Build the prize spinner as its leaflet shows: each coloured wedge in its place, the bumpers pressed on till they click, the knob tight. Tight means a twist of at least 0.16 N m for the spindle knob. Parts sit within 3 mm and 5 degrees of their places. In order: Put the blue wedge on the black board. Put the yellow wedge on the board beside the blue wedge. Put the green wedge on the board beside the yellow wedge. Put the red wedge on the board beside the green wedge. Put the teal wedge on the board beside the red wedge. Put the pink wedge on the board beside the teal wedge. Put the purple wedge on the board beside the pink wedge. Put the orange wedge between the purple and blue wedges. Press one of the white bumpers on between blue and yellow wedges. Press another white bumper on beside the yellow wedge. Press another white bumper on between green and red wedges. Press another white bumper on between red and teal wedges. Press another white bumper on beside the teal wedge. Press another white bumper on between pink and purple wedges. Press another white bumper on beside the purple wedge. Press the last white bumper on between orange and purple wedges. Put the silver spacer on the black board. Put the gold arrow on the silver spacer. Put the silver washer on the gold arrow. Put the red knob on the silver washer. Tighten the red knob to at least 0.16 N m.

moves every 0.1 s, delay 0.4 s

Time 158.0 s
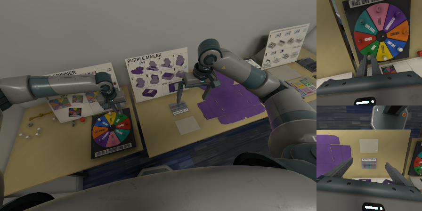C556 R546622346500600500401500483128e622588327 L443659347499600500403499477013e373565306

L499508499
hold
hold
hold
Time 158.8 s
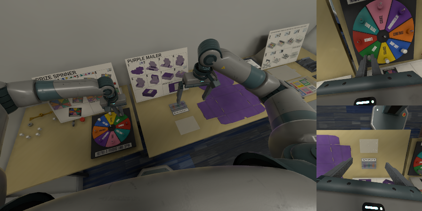C556 R546623346500600500401500483128e622588328 L443664347499600501403499477013e374569307

hold
hold
hold
L499497499500499500515
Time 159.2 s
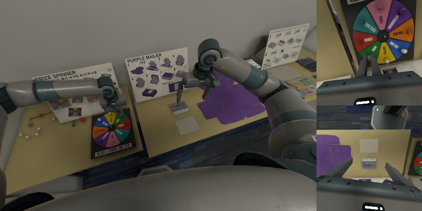C556 R546623346500600500401500483128e622588327 L443664347500600501403500477013e374569306

hold
hold
L500499499
L499493499
L497481498
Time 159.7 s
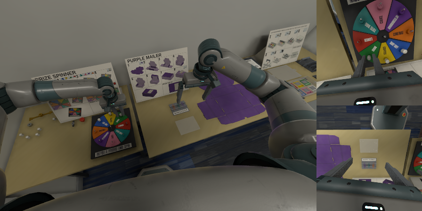C556 R546622346500600500401500483128e622588327 L443664347500600501403500477028e374569306

L483473495500501500500e486481492
L461474489e471477477
L438481484
L425490481499501500500
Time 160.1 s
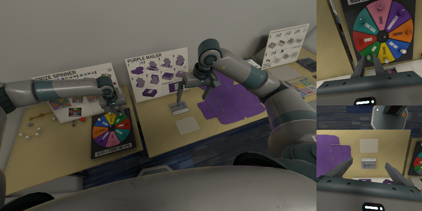C556 R546622346500600500401500483128e622588327 L443663347500600501403500476028e373568306

L419496479499501500503
L418499479499502500500
L417499479500502500495e463488442
L418499479500502500500e468486444
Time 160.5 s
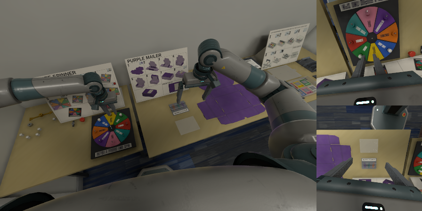C556 R546623346500600500401500483128e622588327 L430655344500600501403500477028e365562299

L418499479500502501500
L418499479
L417499479500502501500
L417499478500502500500
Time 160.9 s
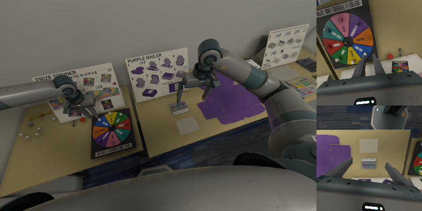C556 R546623346500600500401500483128e622588327 L403655337500600500402500479026e351558280

L418499479500502500500
L418498479e491494465
L418499479500502501500e493492470
L418501479
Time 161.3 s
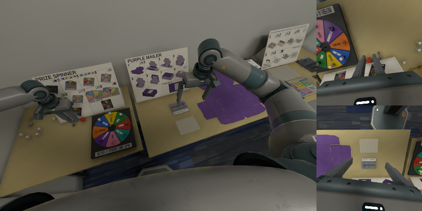C556 R546622346500600500401500483128e622588327 L376655331500600500402500481026e343555262

L420507480500502501500
L424516480
L434522483
L450525487
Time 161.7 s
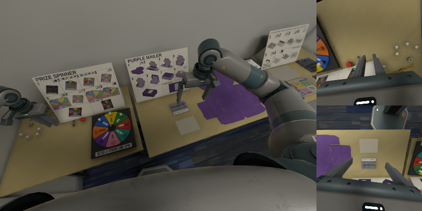C556 R546622346500600500401500483128e622588327 L349655324501600500401501483026e339553248

L468521492
L484513496
hold
hold
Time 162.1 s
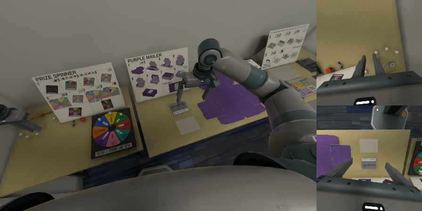C556 R546622346500600500401500483128e622588328 L325660318501600499401501485026e339553244

hold
hold
hold
L502498499
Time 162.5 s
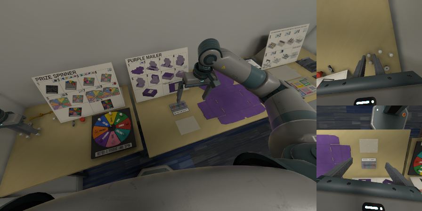C556 R546622346500600500401500483128e622588327 L319665317500600500401500485026e339556245

L503498500
hold
hold
L501498499
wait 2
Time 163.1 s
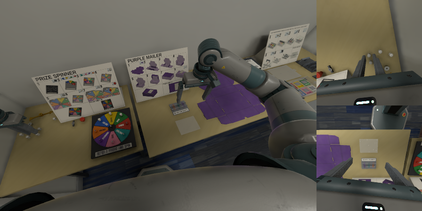C556 R546622346500600500401500483128e622588327 L319665317500600500401500485026e339556245

L501508500500501500500
L501518500501501500500
L501523500
L501520499
L501512499
L501505499500501500473
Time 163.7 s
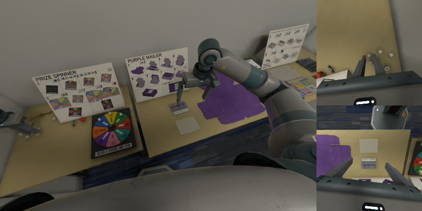C556 R546622346500600500401500483128e622588328 L319666317500600500401500485026e339556245

hold
hold
hold
L501496499
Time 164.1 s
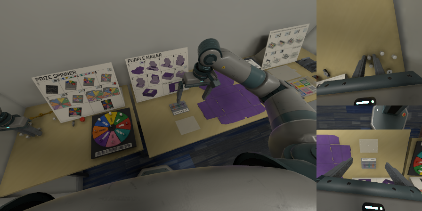C556 R546622346500600500401500483128e622588327 L319673317500600500401500486021e340559248

L501483499
L502467499e497484491
L507457500
L512457500
L512469500
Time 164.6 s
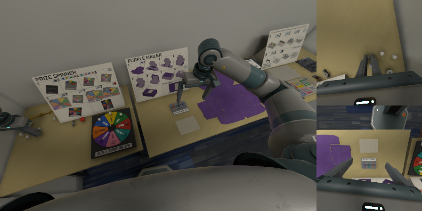C556 R546622346500600500401500483128e622588327 L319673317500600500401500486014e340559248

hold
hold
hold
hold
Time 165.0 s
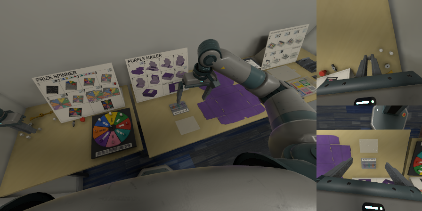C556 R546623346500600500401500483128e622588327 L322660317500600500401500486014e338553243

hold
L513494500
L528490502
L548487505
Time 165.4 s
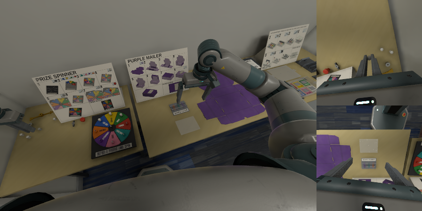C556 R546623346500600500401500483128e622588327 L322658317500600500401500486014e338553242

L564486507
L576489509
L581493510e502499517
L584497509
L584498509
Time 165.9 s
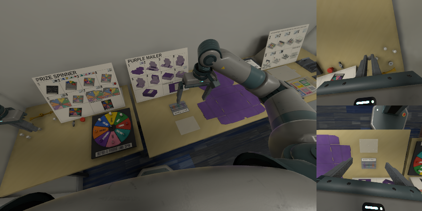C556 R546623346500600500401500483128e622588327 L329656318500600500401500486014e338552241

L584498509
L584499509500501500500
L584499509e513508547
L584499509e517507553
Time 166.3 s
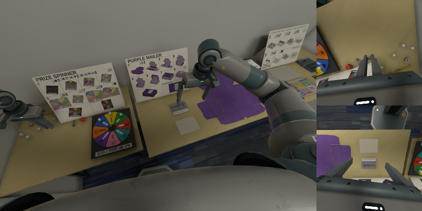C556 R546623346500600500401500483128e622588327 L354654322499600500401499486014e338552245

L584498509500501499500
L584499509
L584499509
L584499509e536513564
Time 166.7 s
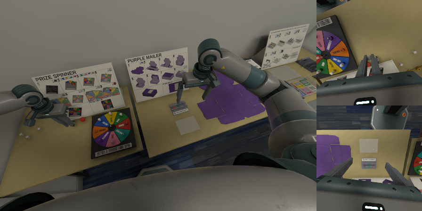C556 R546622346500600500401500483128e622588327 L384654325499600500401499487014e342555261

L584499509
L583499508500501500500
L582500509
L578501508e553514557
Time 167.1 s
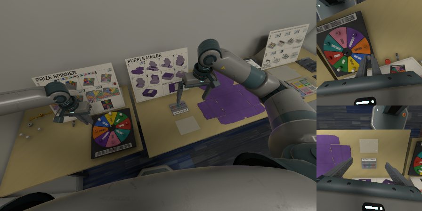C556 R546623346500600500401500483128e622588327 L408654328499600500401499488014e348558275

L566502507
L551501505
L531501502
hold
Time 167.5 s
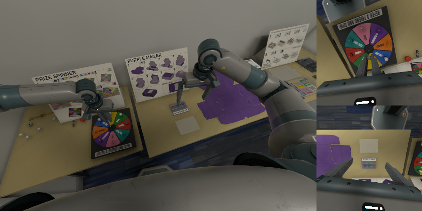C556 R546622346500600500401500483128e622588327 L435653332499600500401499488014e362562296

L505500499
hold
hold
hold
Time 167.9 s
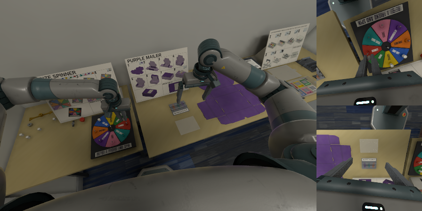C556 R546623346500600500401500483128e621588327 L453654334499600500401499488014e375565309

hold
L499499499
L498500499
hold
hold
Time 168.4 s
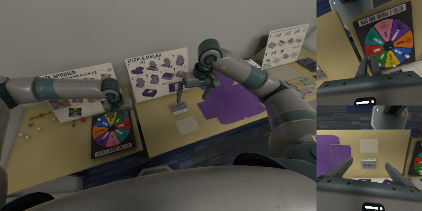C556 R546622346500600500401500483128e622588327 L455654334500600500401500488014e377566309

hold
hold
L499507496
L499515495
L499519494
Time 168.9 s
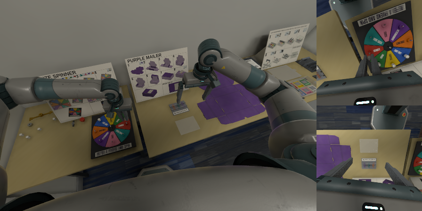C556 R546622346500600500401500483128e622588327 L454655334500600500401500488014e376566309

L499518496
L499515498
L499514498
L500513499
L500512499
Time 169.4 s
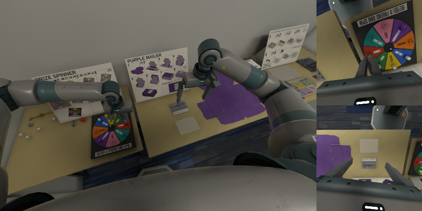C556 R546622346500600500401500483128e622588327 L454658333500600500401500488014e376568308

L500509499
hold
hold
hold
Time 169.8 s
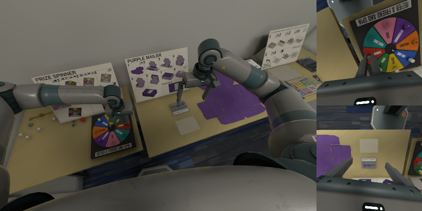C556 R546622346500600500401500483128e622588327 L454663333500600500401500488014e377572308

L499501498
L499498498
L499497498
hold
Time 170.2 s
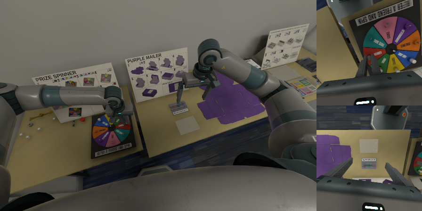C556 R546623346500600500401500483128e622588328 L454664333500600500401500488014e377573308

hold
hold
hold
hold
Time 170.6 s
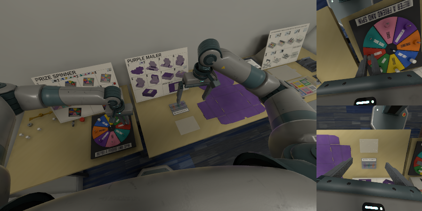C556 R546623346500600500401500483128e622588327 L454664333500600500401500488014e377572307

L499497498499500500514
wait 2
L500499499
L498493500
L495480500e494485500
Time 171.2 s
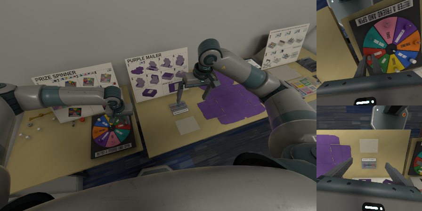C556 R546622346500600500401500483128e622588327 L454664332500600500401500488028e377572307

L479472499e481476491
L454473497501501500500
L431482495500501500500
L416491494
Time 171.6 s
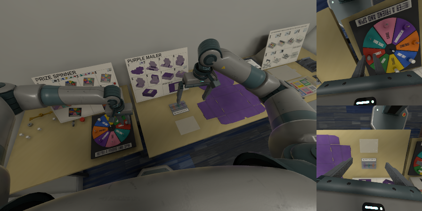C556 R546623346500600500401500483128e622588327 L454663333500600499401500488028e377572308

L411496493500501500503e450483440
L409499494500502500500e454482438
L410499494500502500496e461482440
L410499494500502500500
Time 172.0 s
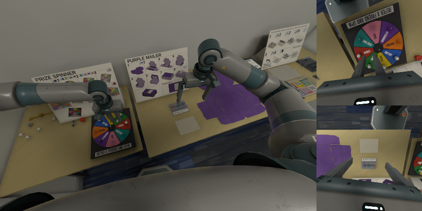C556 R546623346500600500401500483128e621588327 L439655332500600500401500489028e367564301

L410499494500502501500
L410499494500502501500
L410499495500502501500
L410499494e486491459
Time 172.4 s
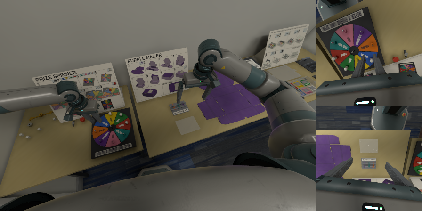C556 R546622346500600500401500483128e622588327 L410655330501600500400501491027e351559280

L410499494500502501500e489491465
L410498494e492492472
L410499494500502501500
L411500495
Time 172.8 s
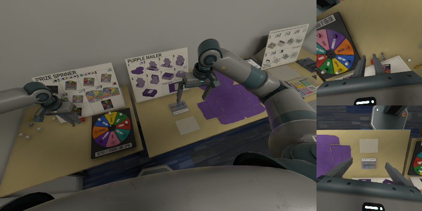C556 R546622346500600500401500483128e622588327 L380655329501600499400501493027e343555262

L412505495500502501500
L415514495
L426522495
L443526496e506513516
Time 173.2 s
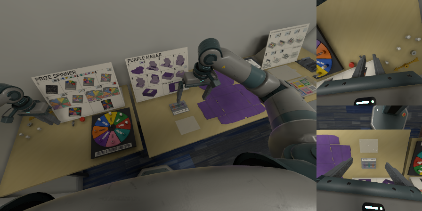C556 R546622346500600500401500483128e622588328 L351655327501600499400501495027e340552251

L464523497e505512516
L482514498e504505511
hold
hold
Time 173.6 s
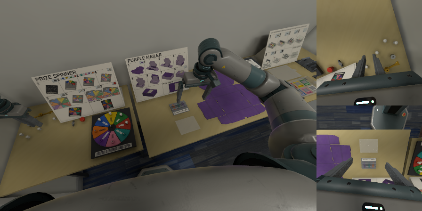C556 R546622346500600500401500483128e622588328 L324660325501600499400501497027e340554250

L501499500
hold
hold
L502510500501501500500
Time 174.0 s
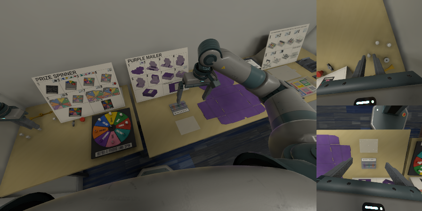C556 R546622346500600500401500483128e622588327 L317665325500600499400500497027e341557254

L503519501
L503524500
L502520500
L502512500
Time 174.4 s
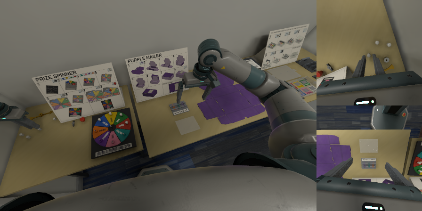C556 R546622346500600500401500483128e622588327 L317665325500600499400500497027e341557254

L501504500501500500473
L501500499
hold
hold
